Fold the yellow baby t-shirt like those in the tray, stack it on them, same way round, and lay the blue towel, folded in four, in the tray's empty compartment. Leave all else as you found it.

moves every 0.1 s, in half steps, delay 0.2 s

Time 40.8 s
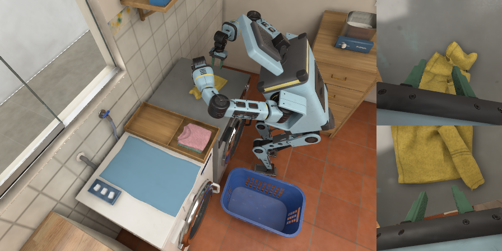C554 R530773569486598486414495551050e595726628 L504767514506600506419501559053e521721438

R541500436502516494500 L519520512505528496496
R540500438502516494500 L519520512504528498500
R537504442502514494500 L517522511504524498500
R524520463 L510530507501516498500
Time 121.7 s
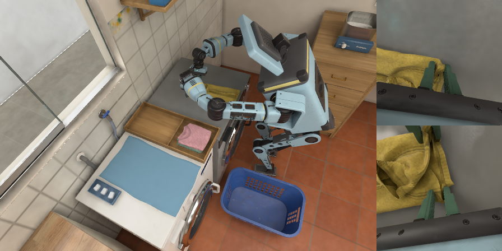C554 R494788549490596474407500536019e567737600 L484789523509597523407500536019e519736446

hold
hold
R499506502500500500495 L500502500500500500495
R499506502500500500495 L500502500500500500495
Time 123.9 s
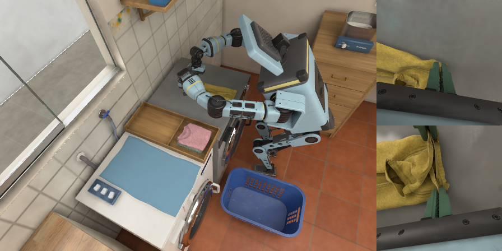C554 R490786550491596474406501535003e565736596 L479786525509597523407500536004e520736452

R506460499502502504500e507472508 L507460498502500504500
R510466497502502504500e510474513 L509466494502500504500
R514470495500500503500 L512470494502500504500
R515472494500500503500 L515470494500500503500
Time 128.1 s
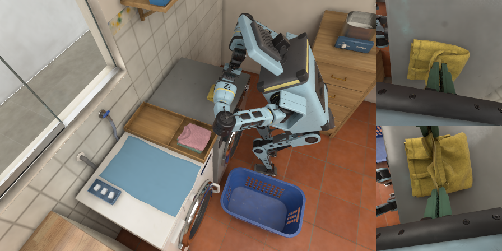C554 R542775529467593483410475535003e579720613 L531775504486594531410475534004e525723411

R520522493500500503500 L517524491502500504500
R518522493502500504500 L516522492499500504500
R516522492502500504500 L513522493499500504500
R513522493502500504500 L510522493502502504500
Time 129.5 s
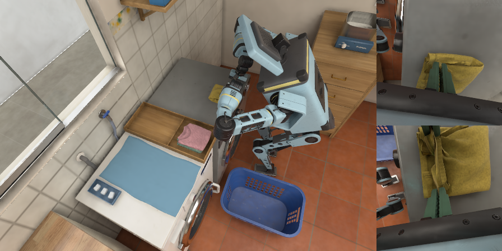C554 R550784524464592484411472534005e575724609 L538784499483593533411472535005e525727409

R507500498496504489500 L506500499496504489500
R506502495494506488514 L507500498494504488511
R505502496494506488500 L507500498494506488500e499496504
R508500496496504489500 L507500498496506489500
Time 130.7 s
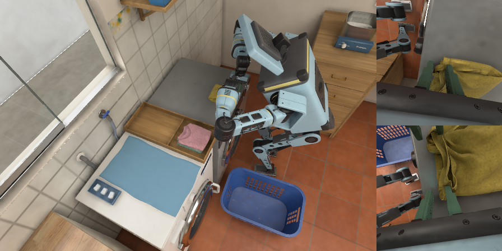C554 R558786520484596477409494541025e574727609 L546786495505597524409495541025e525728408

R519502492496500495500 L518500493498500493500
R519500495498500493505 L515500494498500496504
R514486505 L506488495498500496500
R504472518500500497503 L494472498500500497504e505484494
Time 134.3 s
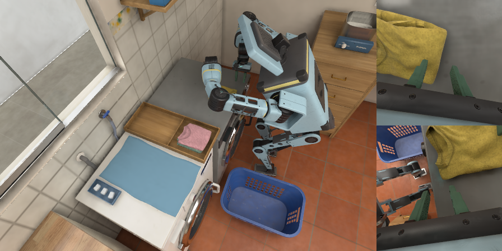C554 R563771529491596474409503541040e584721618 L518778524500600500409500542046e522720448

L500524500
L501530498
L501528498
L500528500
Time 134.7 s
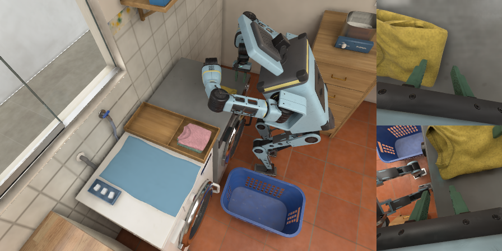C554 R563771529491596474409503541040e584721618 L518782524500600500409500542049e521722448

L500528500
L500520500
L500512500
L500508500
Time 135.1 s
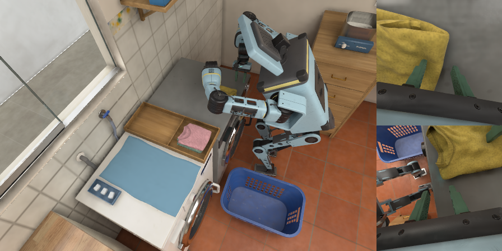C554 R564771529491596474409503541040e584721618 L518787524500600500409500542049e521725448

L500508500
L500508500
hold
hold
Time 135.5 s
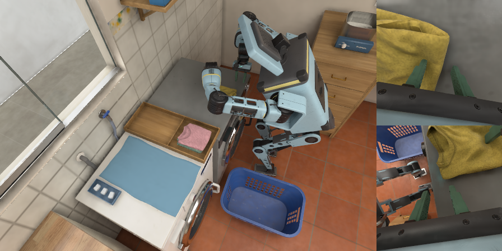C554 R564771529491596474409503541040e584721618 L518788524500600500409500541049e520726448

L501506498500500503490
L503506500500500503480
L503506500
L501506498500500500487
L501506498
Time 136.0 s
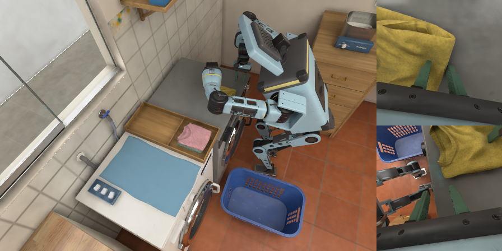C554 R564771529491596474409503541040e584721618 L518788524500600500409500542030e520726448

L501506498502500501490
L501506498
L502506497500500500494e501494496
L502506497500500500494
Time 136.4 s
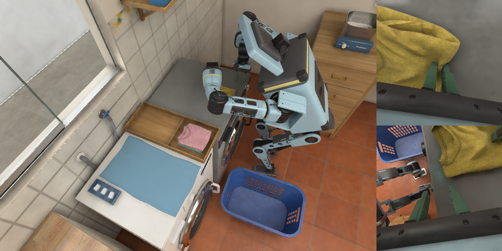C554 R564771529491596474409503541040e584721618 L519788524499600500409500542011e520726448

L502506497
hold
hold
L501506498498500499490
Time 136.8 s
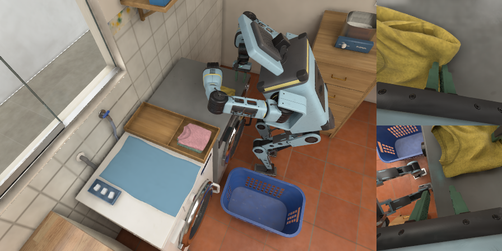C554 R564771529491596474409503541040e584721618 L519788524499600500409499542005e521725447

hold
hold
L502492497500500500500
L504478498
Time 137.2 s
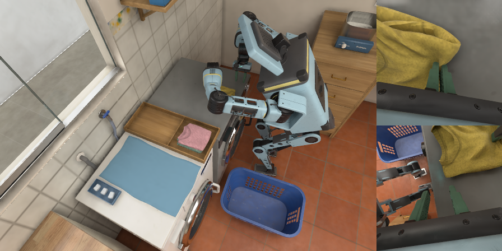C554 R564771529491596474409503541040e584721618 L519788524499600500409500542004e521725448

L504468498
L504466498
L504466498
L504466498
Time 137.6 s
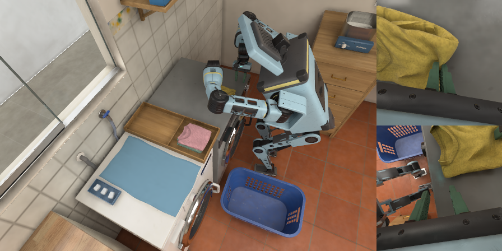C554 R564771529491596474409503541040e584721618 L520783523499600500409499542004e521723447

L505464496
L505464496
L505462496e506476495
L505462496e507476498
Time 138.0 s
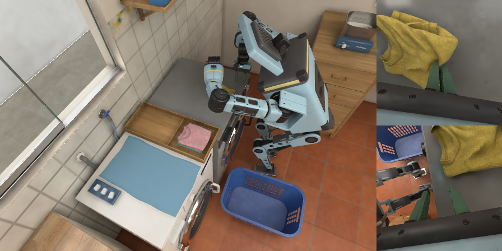C554 R564771529491596474409503541040e584721618 L521776522499600500409499542004e522720446

L505462496e507478498
L504462498
L504462498
L505462496
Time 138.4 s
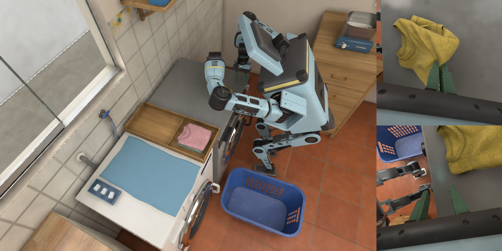C554 R564771529492596474409503541040e584721618 L522767522499600500409499542004e523715445

L504462495
L504462495
L505462496
L504464495500498500500e508478499
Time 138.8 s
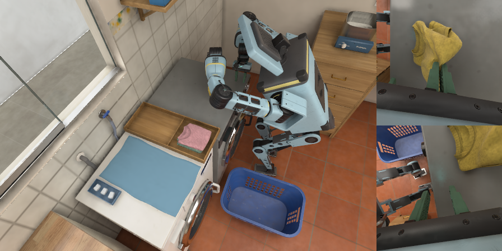C554 R564771529491596474409503541040e584721618 L523759521499600500409499542004e524711445

L497470490500490500500e507480490
L489476481500480500500e505486484
L485480476502476501500e504488478
L485482476502476501500
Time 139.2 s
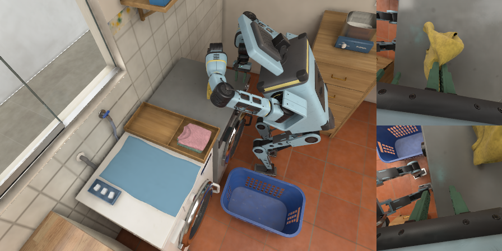C554 R564771529491596474409503541040e584721618 L523751518499600500406499535004e526706442

L487482477502476501500
L487480477502476501500
L487480477502476501500
L485480476502474501500
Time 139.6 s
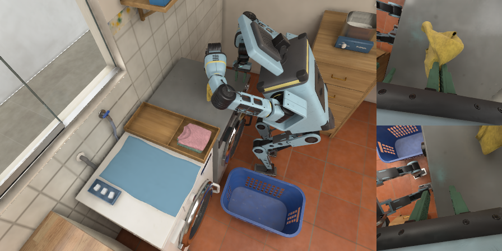C554 R564771529491596474409503541040e584721618 L520748514498600501402498519004e526705438

L485480476502474501500
L484480478500476503500
L486480479499476502500e509486482
L487482477500476500500e510484480
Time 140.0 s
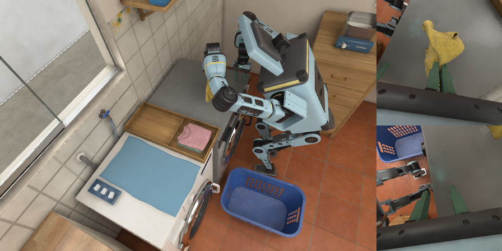C554 R564771529491596474409503541040e584721618 L517743508496600502400496498004e528702432

L485480476502476501500
L487480477502476501500
L493488487
L496496495500496500500
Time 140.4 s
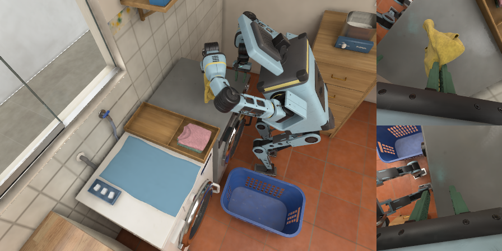C554 R564771529491596474409503541040e584721618 L514739504495600502402496482004e529700429

hold
hold
hold
hold
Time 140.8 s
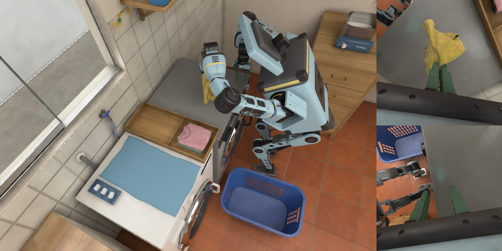C554 R564771529491596474409503541040e584721618 L513738503495600502402496478004e530700428

hold
hold
hold
hold
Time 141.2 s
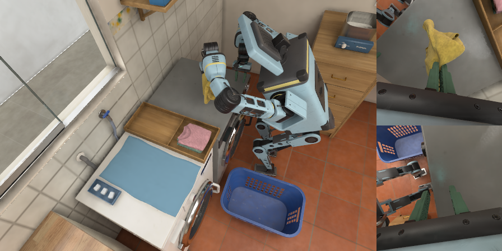C554 R564771529491596474409503541040e584721618 L513738503495600502402496479004e530700428

hold
hold
hold
hold
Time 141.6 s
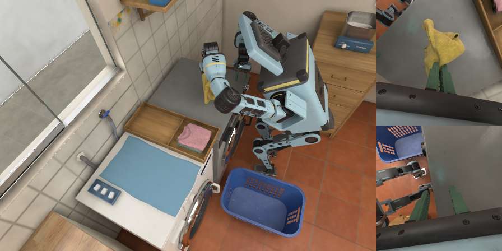C554 R564771529491596474409503541040e584721618 L513738503495600502402496479004e530700428

hold
hold
hold
hold
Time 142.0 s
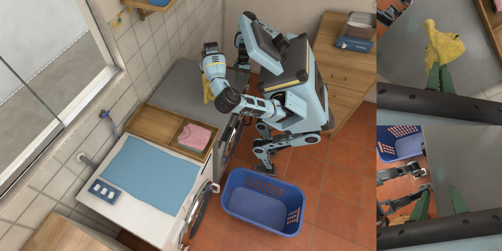C554 R564771529491596474409503541040e584721618 L513738503495600502402496479004e530700428

hold
hold
hold
hold
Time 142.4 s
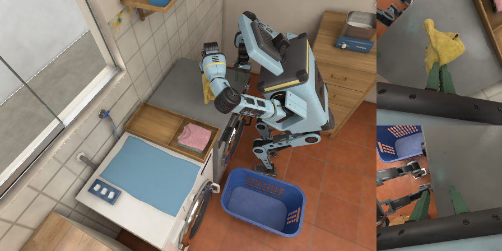C554 R564771529491596474409503541040e584721618 L513738503495600502402496479004e530700428

hold
hold
hold
L493498492502488501500
L488498483504476501500
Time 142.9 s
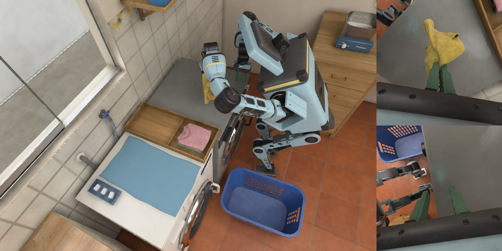C554 R564771529491596474409503541040e584721618 L513738503495600502402496479004e530700428

L485496476506472502500
L484496475504474501500
L485496476504474501500
L485496476504474501500
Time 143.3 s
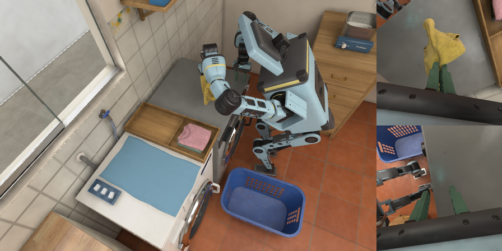C554 R563771529491596474409503541040e584721618 L511737499493600505407496463004e530700423

L485496476504474501500
L484496478504472501500e509496479
L484496478504472501500e510492480
L485494476504474501500e509498479
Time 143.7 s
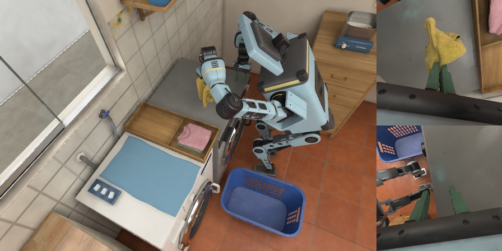C554 R564771529491596474409503541040e584721618 L508737494492600506415497447004e531700419

L487496477504474501500e502508481
L485496476503474502500e496518482
L484496478503474502500
L484496478504474501500
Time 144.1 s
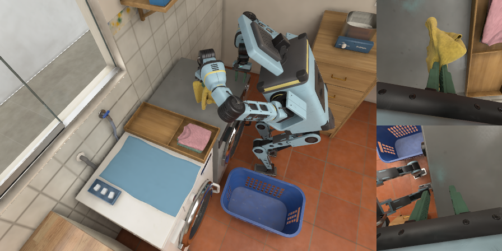C554 R564771529491596474409503541040e584721618 L504736489490599508429498429004e532701413

L485494476504472501500
L485496476504472501500
L485496476504474501500
L484496478504474501500
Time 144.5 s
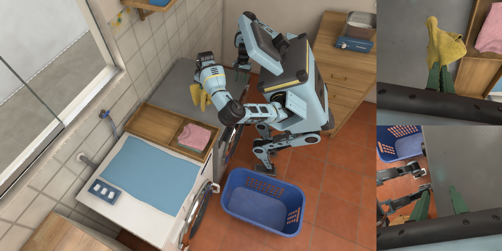C554 R564771529491596474409503541040e584721618 L501735484487599509445500416004e533702409

L483496477504474501500
L484496475504474501500
L485496476504474501500e499514484
L485496476503474502500e499516484
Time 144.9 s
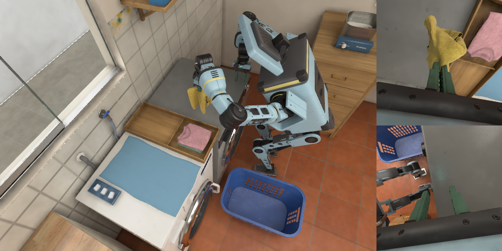C554 R564771529491596474409503541040e584721618 L498734479485598509461503408004e534703407

L484496478503472502500e504508485
L484496478504472501500e507504485
L483496477507474500500e507502485
L480498477507474500500
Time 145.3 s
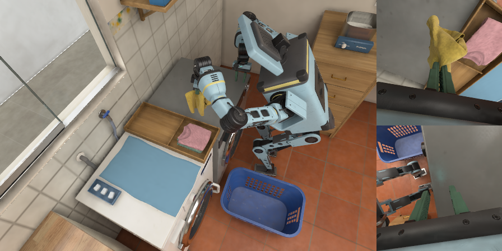C554 R563771529492596474409503541040e584721618 L495733474482598509480505402004e534705404

L480500480508474499500
L480500480508474499500
L480500480507476500500
L480500480507476500500
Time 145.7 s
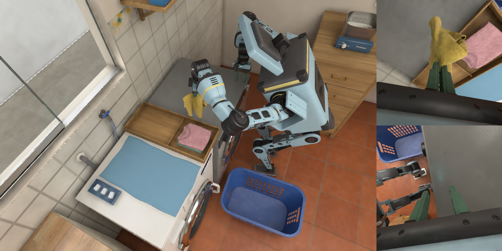C554 R564771529491596474409503541040e584721618 L490733469480597511500511401004e536706400

L479500479508474499500
L480500477508474499500
L480500477508474499500
L479500479508474499500
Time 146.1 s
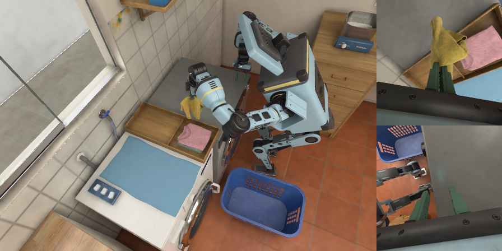C554 R564771529491596474409503541040e584721618 L486733465478597513519517403004e536708398

L479500479508474499500
L480500480507474500500
L480500480507474500500
L479500479507474498500
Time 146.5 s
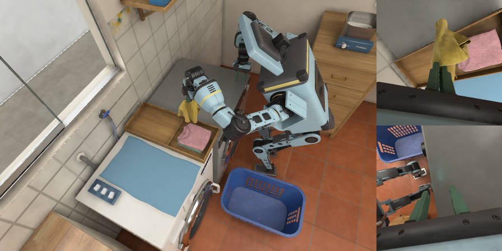C554 R564771529491596474409503541040e584721618 L481733460477596515537523410004e537709396

L480500477507474498500
L480498477507474500500
L479498479507474500500
L479500479508474499500
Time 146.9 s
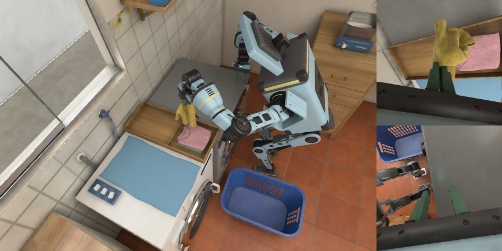C554 R563771529491596474409503541040e584721618 L476733455475596515556527422003e538710394

L480500480508476499500
L480498480508476499500
L479498479507474500500
L480500477507474500500
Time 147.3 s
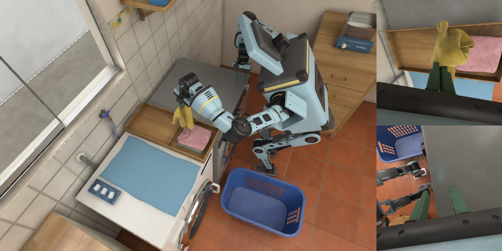C554 R563771529491596474409503541040e584721618 L472733451473595516569531434003e538711393

L480500477508474499500
L480500480508476499500
L487500487504484501500
hold
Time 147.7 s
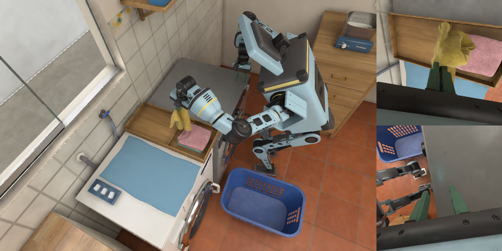C554 R564771529491596474409503541040e584721618 L468733446470594516580534450003e538712392

hold
hold
hold
hold
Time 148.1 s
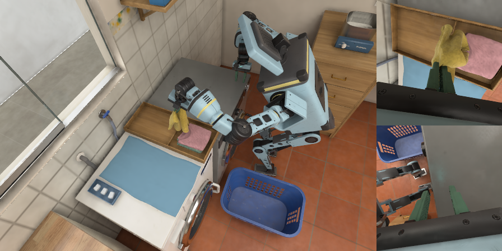C554 R564771529491596474409503541040e584721618 L466733444469594515583535457003e538712392

hold
hold
hold
hold
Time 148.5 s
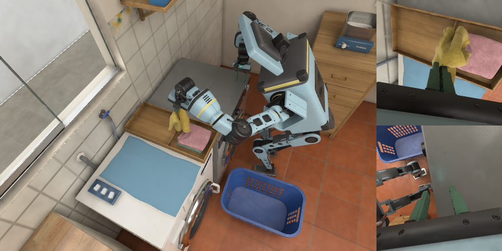C554 R564771529491596474409503541040e584721618 L466733444469594515583535457003e538712392

hold
hold
hold
hold
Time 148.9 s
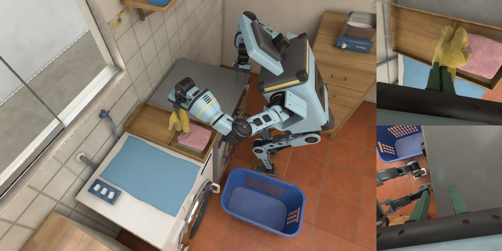C554 R564771529491596474409503541040e584721618 L466733444469594515583535457003e538712392

hold
hold
hold
hold
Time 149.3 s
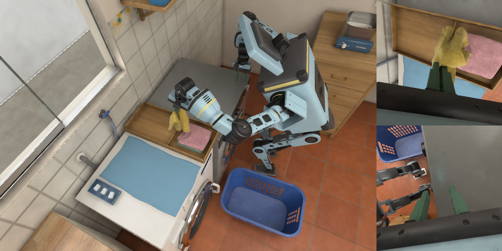C554 R564771529491596474409503541040e584721618 L466733444469594515583535457003e538712392

hold
hold
hold
hold
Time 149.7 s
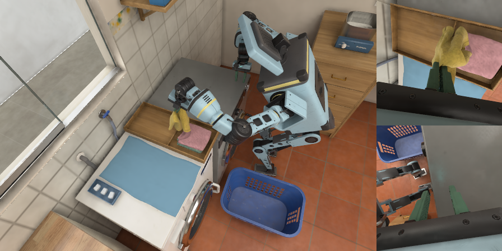C554 R564771529491596474409503541040e584721618 L466733444469594515583535457003e538712392

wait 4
L504510498
L505520496502498501500
L505526496
L505524496503500502500
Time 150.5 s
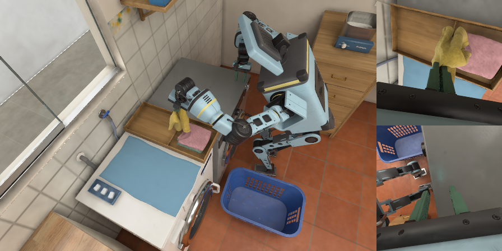C554 R564771529491596474409503541040e584721618 L467734444469594515583535457003e539714391

L507524498
L507524498502498501500
L511520496502498501500
L514516491502500501500
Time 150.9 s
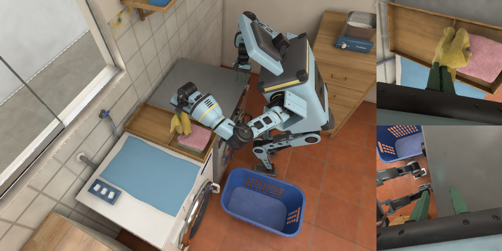C554 R564771529491596474409503541040e584721618 L468739443467593517583537458003e540716388

L519514489502500501500
L519516492502500501500
L519516492
L517516491502500501500
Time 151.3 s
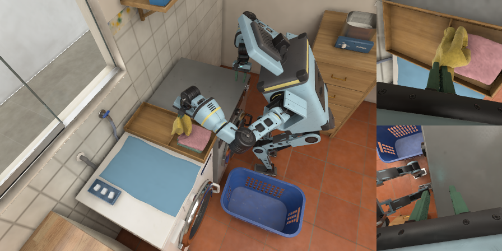C554 R564771529491596474409503541040e584721618 L471743442466592517583538458003e542719384

L517514491
L517514491
L519514492500500503500
L519516492
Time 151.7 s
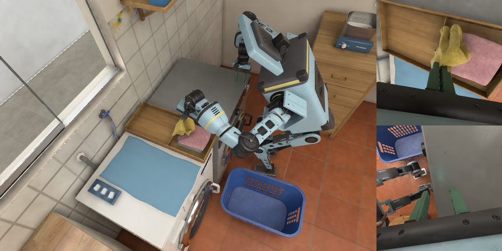C554 R564771529491596474409503541040e584721618 L475747440465592518582539459003e546722379

L517516491502500501500
L516516492502500501500
L516516492
L519518492502500501500
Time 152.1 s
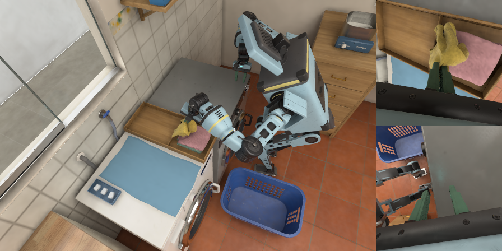C554 R564771529491596474409503541040e584721618 L478750438464591518581541459003e549724376

L517518491503500502500
L517516491
L517516491500500503500
L518518493500500503500
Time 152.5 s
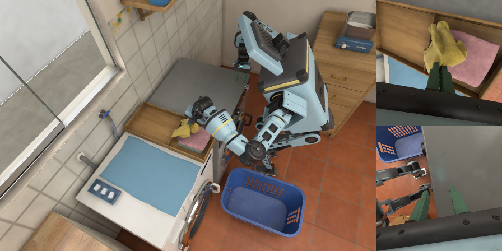C554 R564771529491596474409503541040e584721618 L482754436462590520581543459003e553727372

L517518491
L517516491502500501500
L516518492502500504500
L516518492502498504500
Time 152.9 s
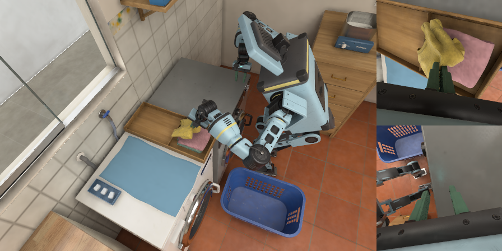C554 R564771529491596474409503541040e584721618 L486757434461590520580544459003e557730369

L516518492503498502500
L516518492502500504500
L516518492
L516518492502500501500
